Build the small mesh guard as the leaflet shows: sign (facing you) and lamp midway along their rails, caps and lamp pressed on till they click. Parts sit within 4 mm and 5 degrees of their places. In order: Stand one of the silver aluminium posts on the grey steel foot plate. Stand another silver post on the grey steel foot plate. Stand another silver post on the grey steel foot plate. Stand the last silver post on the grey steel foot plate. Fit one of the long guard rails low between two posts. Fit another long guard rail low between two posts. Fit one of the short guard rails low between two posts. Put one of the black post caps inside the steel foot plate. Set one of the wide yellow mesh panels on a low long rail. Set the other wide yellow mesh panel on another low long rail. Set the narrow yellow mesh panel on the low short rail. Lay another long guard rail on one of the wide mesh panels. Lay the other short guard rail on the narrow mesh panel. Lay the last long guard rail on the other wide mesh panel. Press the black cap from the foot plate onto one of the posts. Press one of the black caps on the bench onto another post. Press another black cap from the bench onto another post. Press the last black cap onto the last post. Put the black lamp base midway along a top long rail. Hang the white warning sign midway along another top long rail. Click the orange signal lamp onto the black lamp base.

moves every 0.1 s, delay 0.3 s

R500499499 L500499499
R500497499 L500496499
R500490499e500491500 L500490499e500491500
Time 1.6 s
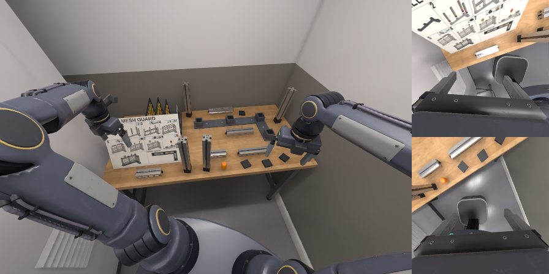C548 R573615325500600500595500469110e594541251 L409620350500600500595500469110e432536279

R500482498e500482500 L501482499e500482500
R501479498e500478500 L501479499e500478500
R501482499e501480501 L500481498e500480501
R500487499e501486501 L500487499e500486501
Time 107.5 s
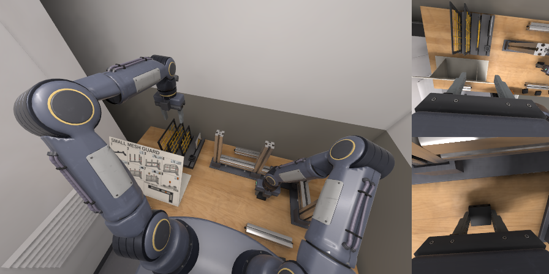C548 R579709326500600500595500469047e596578301 L466612375500600500595500470065e438541302

hold
hold
R500499499
hold
hold
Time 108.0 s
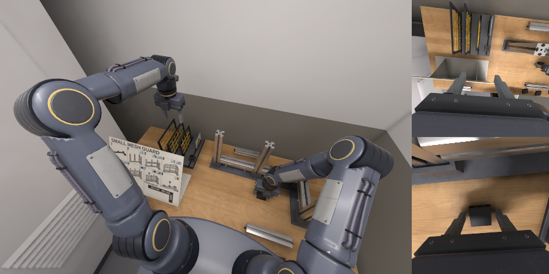C548 R579709326500600500595500469070e596578301 L466612375500600500595500470065e438541302

R500481499 L492512509500500500477
R500462499 L483526520
R500451499 L477533526
R500447499 L475535528
R500444498 L475537529
R500444498 L475537529
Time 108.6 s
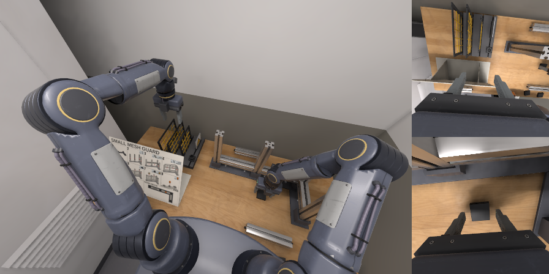C548 R579701326500600500595500469070e597572296 L463618379500600500595500470064e438543306

R500445499 L475536529
R499443499e500476464 L475537529
R499444499 L477538527501501500500
R501444500 L479539524
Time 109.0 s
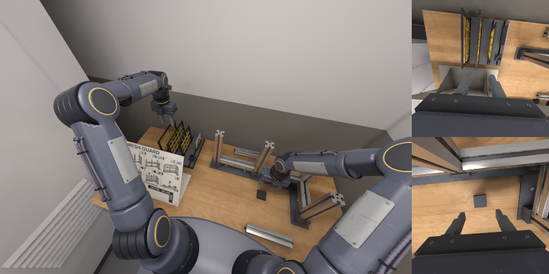C548 R579678326500600501595500469070e599557281 L452634392500600499595499470042e437552318

R502443501 L486535516
R502445502 L495527506
R505446505 L499514500
R509447510 L500504499
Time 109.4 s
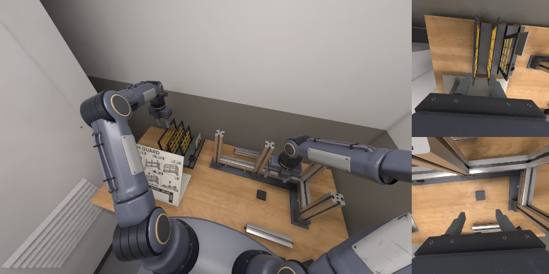C548 R579653326500600501595500469070e597547265 L442651404500600499595499469042e435565331

R514451518
R518456525
R517466523 L501499499
R514475517
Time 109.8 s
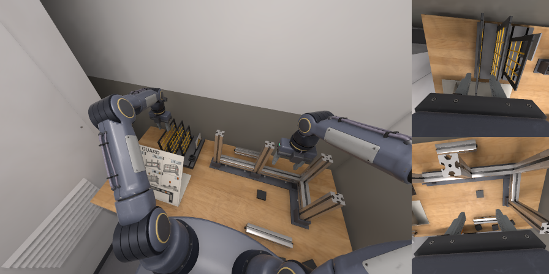C548 R581629329500600500595500469070e594542256 L440659406500600500595500469042e435569334

R508486508
R503495502
hold
hold
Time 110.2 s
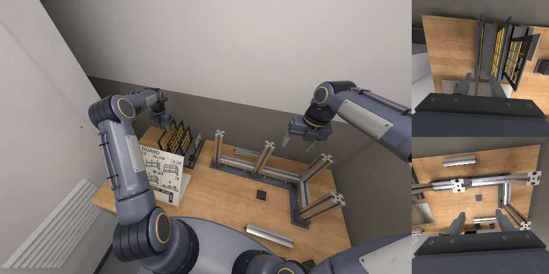C548 R588613338500600500595500469070e594543260 L440659406500600500595500469042e435569334

hold
hold
R501501499
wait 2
R500499498
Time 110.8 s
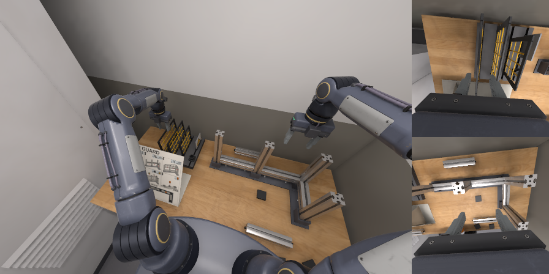C548 R589612339500600500595500469070e594544261 L440659406500600500595500469042e435569334

hold
L501501499
L501509499
L501518499500499500500
L500523499
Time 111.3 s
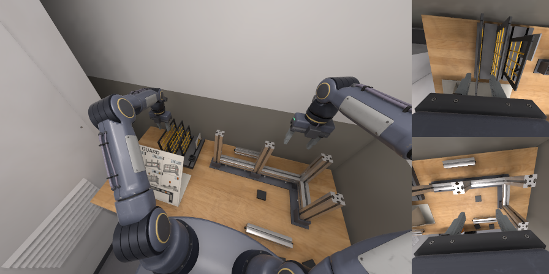C548 R589612339500600500595500469070e594544261 L440659406500600500595500469042e435569334

L501523499
L501518499
L500514498
L500507498
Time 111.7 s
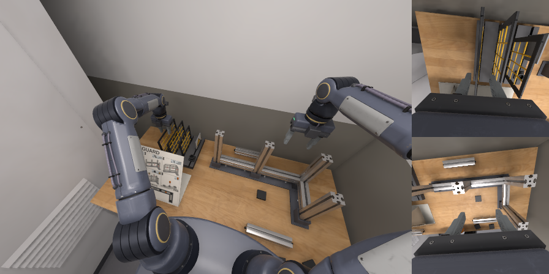C548 R589612339500600500595500469070e594544261 L441667406500600500595500470042e435572336

hold
L500499499
L500499499500500500460
L500499499500500500460
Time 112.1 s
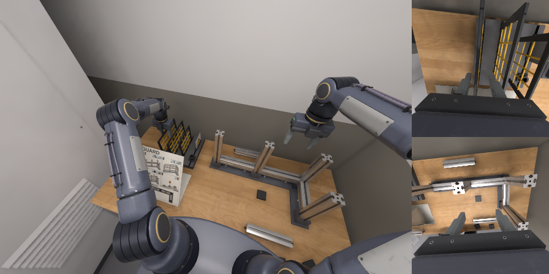C548 R589612339500600500595500469070e594544261 L441672406500600500595500470042e435575337

L500499499500500500460
hold
L500499499500500500472
hold
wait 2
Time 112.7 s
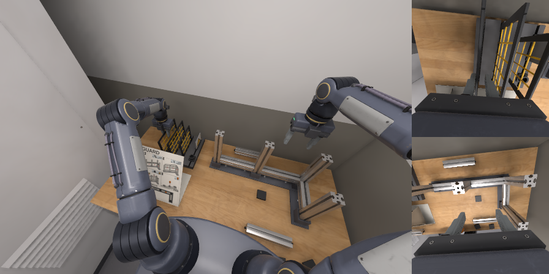C548 R589612339500600500595500469070e594544261 L441672406500600500595500470013e435575338

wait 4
L500481499
L500461499
L501448500
L501444499
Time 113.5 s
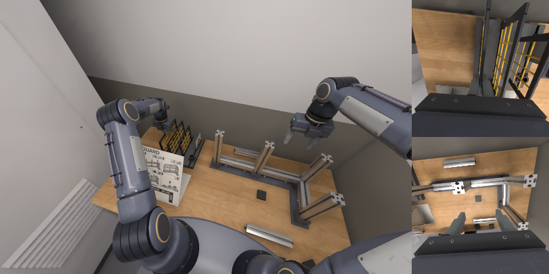C548 R589612339500600500595500469070e594544261 L441672406500600499595499470006e435575337

L501441499
L501443499
L503444498501502500500
L507444497501503500500
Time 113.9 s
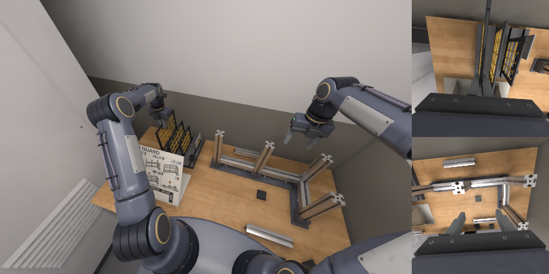C548 R589612339500600500595500469070e594544261 L441649406500600499595500470006e436567332

L515445494500506500500
L522450491500510500500e507490493
L531455488501514500500
L537462485501516500500
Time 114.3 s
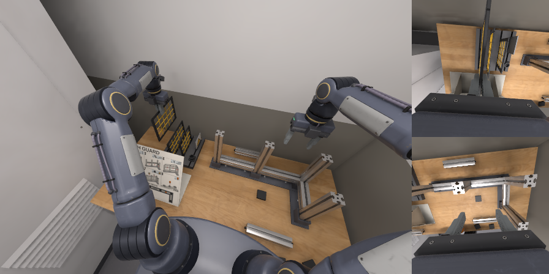C548 R589612339500600500595500469070e594544261 L443625405500600500594500467006e438560327

L541473484500518500500
L544480484500519500500
L542486484500519500500
L543488483500519500500
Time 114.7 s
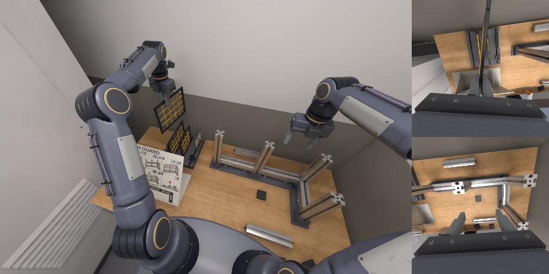C548 R589612339500600500595500469070e594544261 L457608400500600500585500447006e442554323

L543489483500519499500
L542489484500519499500
L543489483500519500500
L542490484500518500500
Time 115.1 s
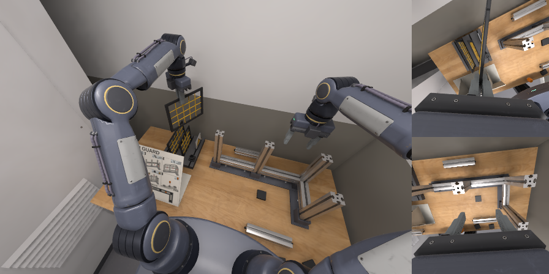C548 R589612339500600500595500469070e594544261 L476602393500600500566500425006e447550320

L544490483500519499500
L543489483500519499500
L543489483501519500500
L543489484501519500500
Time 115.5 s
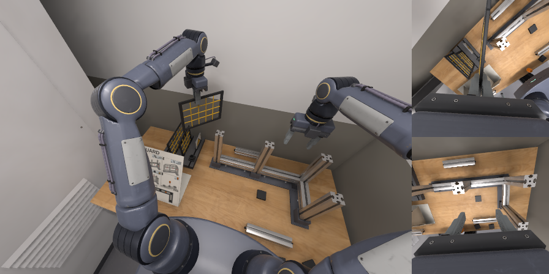C548 R589612339500600500595500469070e594544261 L495598386500600500541500409006e453549320

L542489484500519499500
L542490483500519499500
L542490483500519500500
L541490484500519500500
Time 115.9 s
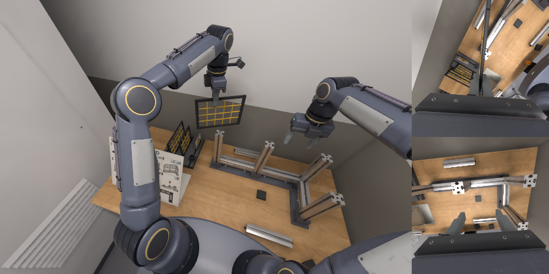C548 R589612339500600500595500469070e594544261 L514593380500600500513500401006e462549321

L542493484500519499500
L538499485500517499500
L526511489500511500500
L510521495500505500500
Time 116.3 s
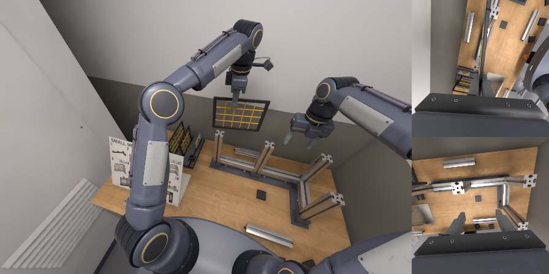C548 R589612339500600500595500469070e594544261 L532590373500600500483500401006e475552322

L501515498
hold
L499499499
L499499499
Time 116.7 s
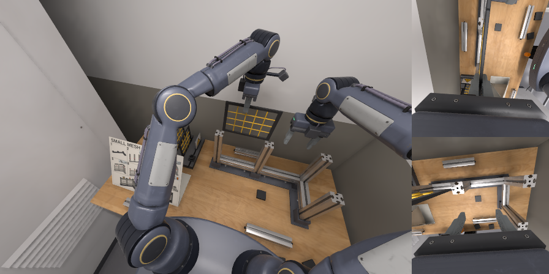C548 R589612339500600500595500469070e593544261 L542596369499600500469500405006e482555323

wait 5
L498498499
hold
hold
hold
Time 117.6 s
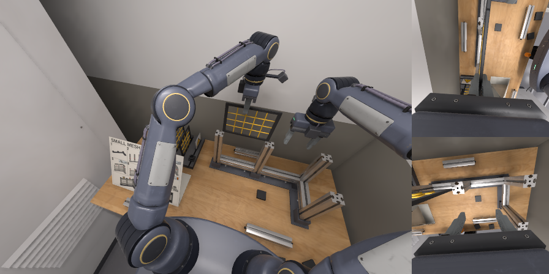C548 R589612339500600500595500469070e594544261 L542596369500600500469500405006e481555323

L499503499e497502504
L499506499e495503504
L499507499
L498507499501500500500
L499508499
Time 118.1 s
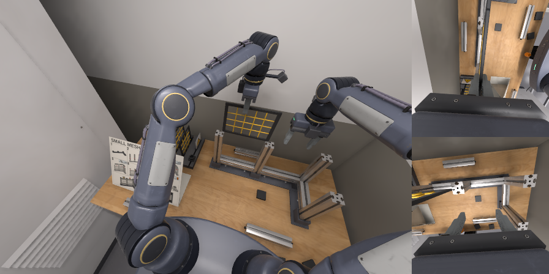C548 R589613339500600500595500469070e594544261 L542597369500600500469500405006e480555323

L499509499
L499510499
L499510499
L499505499
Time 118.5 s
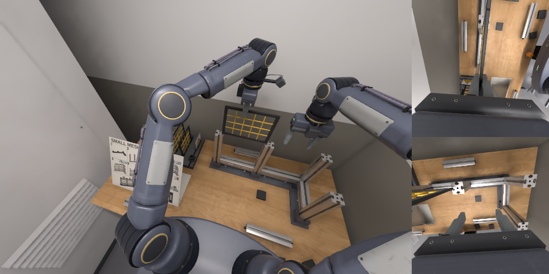C548 R589613339500600500595500469070e594544261 L542600369500600501469501405006e479555324

hold
hold
L499513499
L499528499
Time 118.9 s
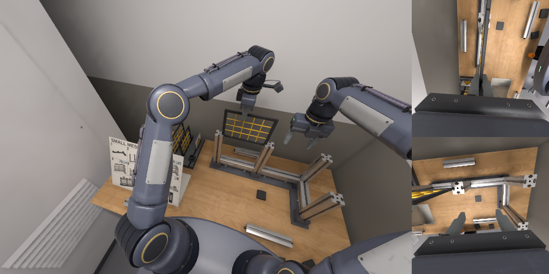C548 R589613339500600500595500469070e594544261 L542605369500600501469501405006e478555324

L499536499
L499536499
L499538499
L499537499
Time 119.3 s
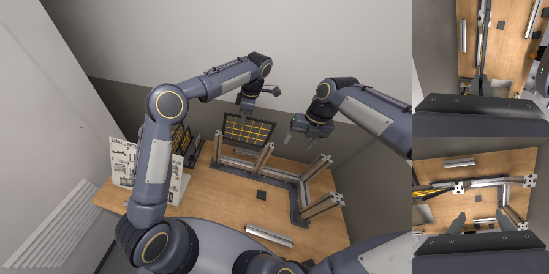C548 R589613339500600500595500469070e594544261 L542611369500600501469501405006e477556325

L499537499
L499538499
L499537499
L499537499
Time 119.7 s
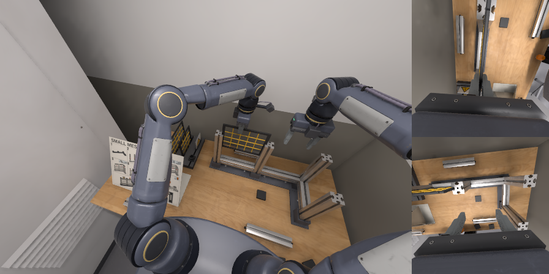C548 R589613339500600500595500469070e594544261 L542628369500600501469501405006e475558328

L499531499
L499525498
L499517499
L499511499
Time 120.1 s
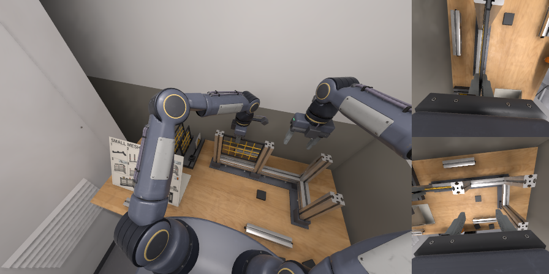C548 R589613339500600500595500469070e594544261 L542645369500600501469501405006e477563332

L499505499
hold
hold
L499503499500500500524
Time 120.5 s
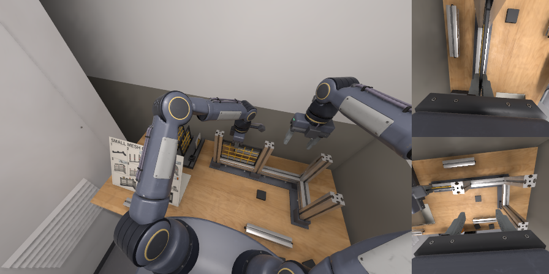C548 R589613339500600500595500469070e594544261 L542654369500600501469501405006e478566334

hold
hold
hold
hold
hold
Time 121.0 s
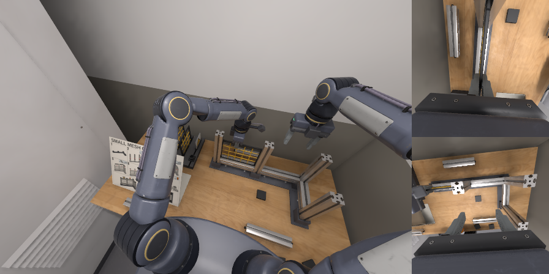C548 R589613339500600500595500469070e594544261 L542654370500600501469501405010e478566334

hold
hold
L499481499
L499464501500499500512
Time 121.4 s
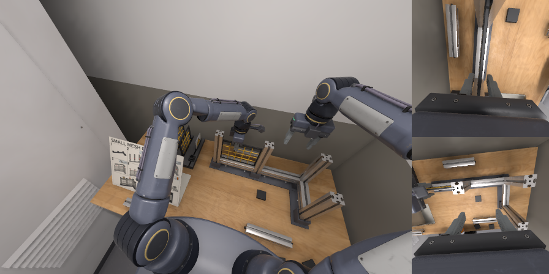C548 R589613339500600500595500469070e594544261 L542655369500600501469501405030e478566334

L497461514500494500500e497496498
L495471528500489500500
L492486539499485500500
L490497544500482500500
